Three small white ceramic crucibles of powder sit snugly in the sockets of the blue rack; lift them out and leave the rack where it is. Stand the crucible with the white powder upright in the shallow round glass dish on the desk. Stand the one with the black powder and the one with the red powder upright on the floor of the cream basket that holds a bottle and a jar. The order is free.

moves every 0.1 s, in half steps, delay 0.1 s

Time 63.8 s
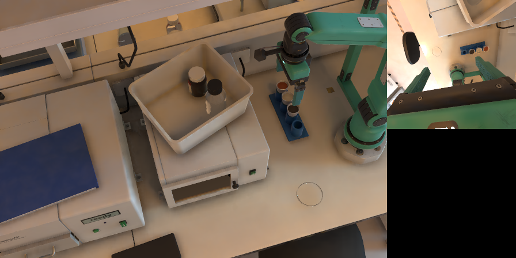C559 R546750436500600500474500596110

hold
R501506506500502500500
R503516512500506500500
R508534530500514500500
R513556547500522500468
R518578567500534500500
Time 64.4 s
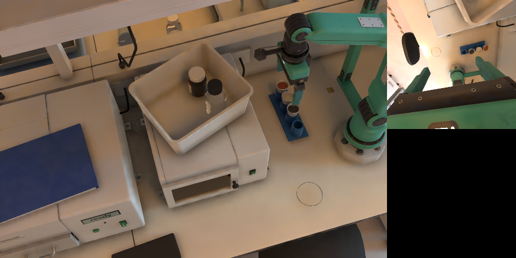C559 R546753438500600500477500597110

R521596580500546500500
R523606587500560500500
R523606587500568500500
R524602582500574500500
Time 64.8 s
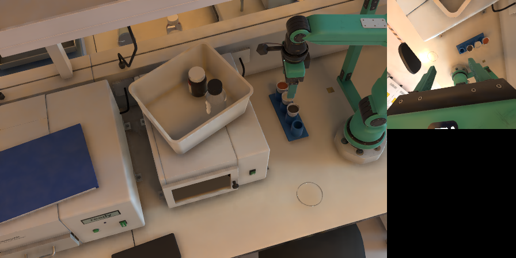C559 R550768450500600500501500600078

R522596575500576500500
R520592571500578500500
R519592569500578500500
R518594570500578500500
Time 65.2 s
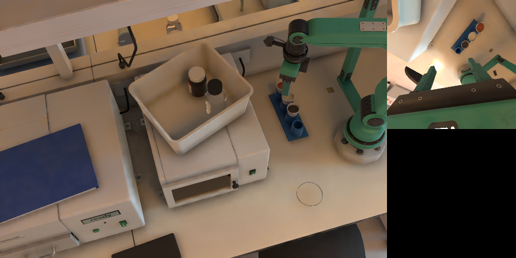C559 R554785464500600500544500590078

R520598571500578500500
R520606574500574500500
R520612577500570500500
R520618574500562500500
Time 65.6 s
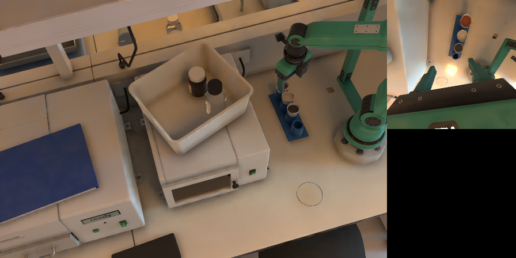C559 R557801476500600500579500561078

R518616570502550501500
R516608556502536501500
R511594543502524501500
R507572528500514500500
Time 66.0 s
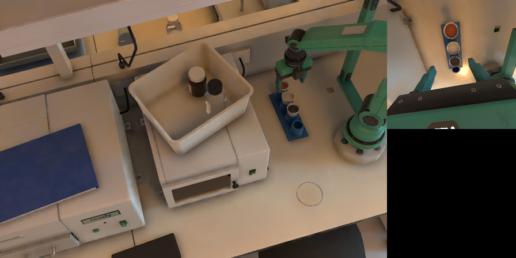C559 R560821488500600500594500533078

R504550515500508500500
R501528506
R499514502
R499506502
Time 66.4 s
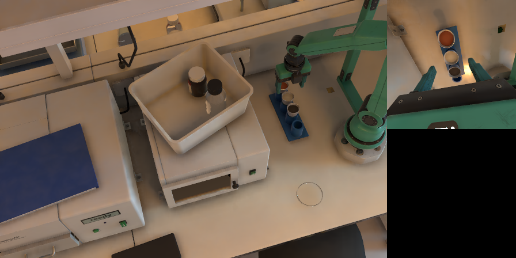C559 R561831492500600500597500526078

hold
hold
R500502500
R501512498
R501526498
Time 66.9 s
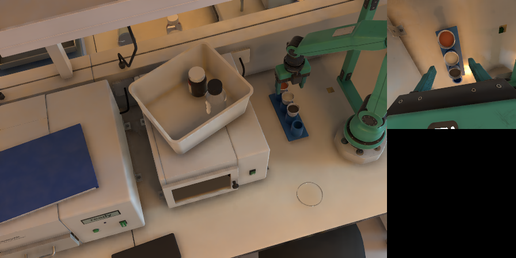C559 R561832492500600500597500526078

R498544499
R498554499
R498552499
R500542500
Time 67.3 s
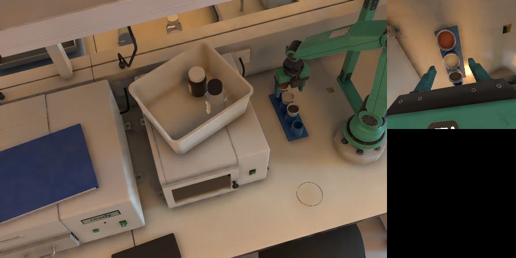C559 R561838492500600500597500526078

R500528500
R500520500
hold
hold
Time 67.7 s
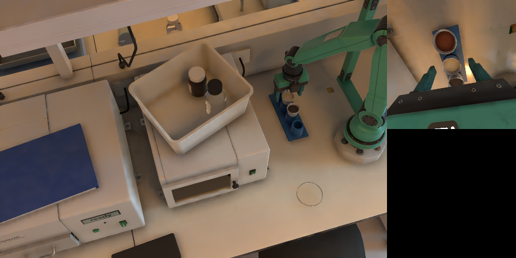C559 R561844491500600500597500526078

R500502500
R500500500500500500462
hold
R500500500
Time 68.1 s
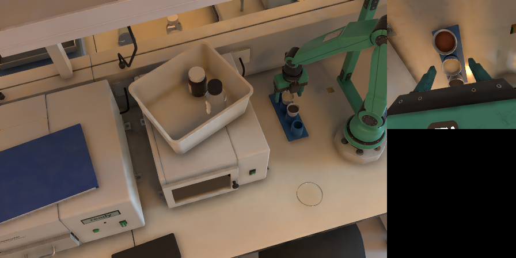C559 R561845491500600500597500526072

hold
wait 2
R500500500
R500490500
R500476500
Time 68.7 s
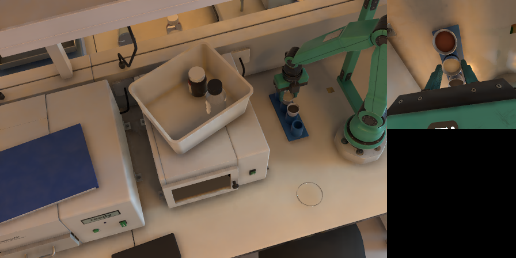C559 R561845491500600500597500526045

R500456500
R500442500
R500446500
R500458500
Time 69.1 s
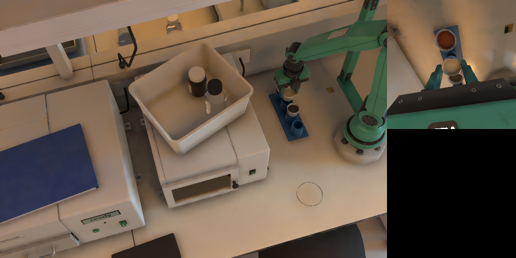C559 R561837491500600500597500526045

hold
R500490500
hold
hold
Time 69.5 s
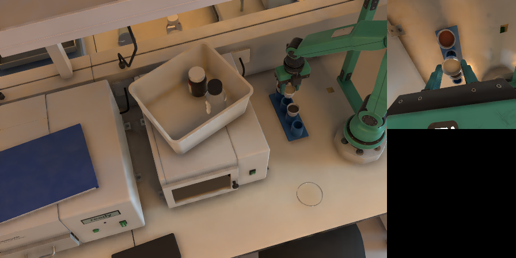C559 R561833491500600500597500526045

hold
R498492489500494500500
R493482472500488500500
R486462445500476500500
R481448417500466500500
